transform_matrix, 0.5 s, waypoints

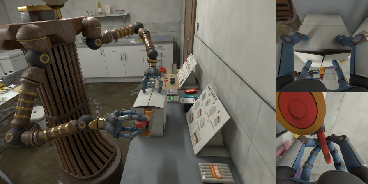R 733 -270 1052, 95 30 0, 15 -49 86, 12, tips 0 -18 175, 28 1 179, 21 14 171, -9 -4 170. L 573 225 975, 16 -49 -86, 48 80 -36, 125, tips 0 72 179, 74 1 178, 1 -73 179, -73 0 179. Base. Camera 1046 -855 1544, -44 79 -43, 89 45 -7
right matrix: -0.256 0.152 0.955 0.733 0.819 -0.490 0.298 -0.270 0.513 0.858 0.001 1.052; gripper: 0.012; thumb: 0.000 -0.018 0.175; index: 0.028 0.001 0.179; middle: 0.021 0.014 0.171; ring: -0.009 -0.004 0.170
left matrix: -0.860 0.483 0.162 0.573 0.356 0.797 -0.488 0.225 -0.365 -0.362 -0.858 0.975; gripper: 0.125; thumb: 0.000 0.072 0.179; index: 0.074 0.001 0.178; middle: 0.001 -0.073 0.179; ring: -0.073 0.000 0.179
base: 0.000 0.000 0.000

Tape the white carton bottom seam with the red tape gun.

right matrix: -0.251 0.145 0.957 0.725 0.825 -0.485 0.290 -0.260 0.507 0.862 0.003 1.035; gripper: 0.000; thumb: 0.000 0.003 0.160; index: -0.015 -0.002 0.149; middle: 0.002 -0.013 0.152; ring: 0.013 0.003 0.153
left matrix: -0.867 0.473 0.158 0.571 0.353 0.805 -0.476 0.231 -0.353 -0.357 -0.865 0.970; gripper: 0.103; thumb: 0.000 0.062 0.179; index: 0.073 0.000 0.179; middle: 0.000 -0.061 0.179; ring: -0.061 0.000 0.179
